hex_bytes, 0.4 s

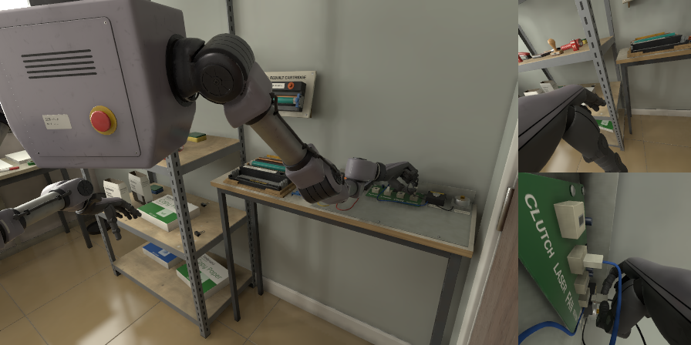R 506 457 886, 73 49 -48, 63 -21 75, 2, tips 15 34 108, 22 57 110, 5 45 62, -12 43 56, -28 40 50. L -464 490 818, 38 92 2, -11 7 -99, 96, tips 15 12 123, 26 -105 124, 5 -106 125, -16 -106 122, -40 -102 103. Base. Camera 503, -2 38 93, 100 7 0

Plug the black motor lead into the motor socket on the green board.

83A7ED81D7E3806834FFF800800800800800800800800800800800800800800800800800800800800800000800800800800800800800800800800800800800800800800800800
